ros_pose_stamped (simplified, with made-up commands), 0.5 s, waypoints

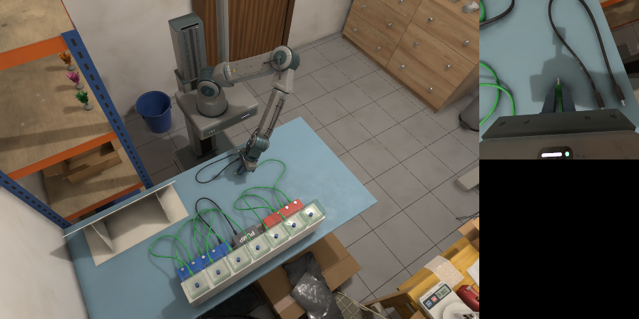R 414 -48 15, -9 -37 -92, -97 25 0, 11. Base. Camera 1020 -444 1266, -45 29 -84, 52 85 2
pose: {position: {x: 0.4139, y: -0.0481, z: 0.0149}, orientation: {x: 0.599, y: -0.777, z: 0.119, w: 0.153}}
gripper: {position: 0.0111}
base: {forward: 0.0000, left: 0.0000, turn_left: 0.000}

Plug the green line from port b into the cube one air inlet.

pose: {position: {x: 0.4802, y: -0.0251, z: 0.1286}, orientation: {x: 0.763, y: -0.616, z: 0.154, w: 0.121}}
gripper: {position: 0.0000}
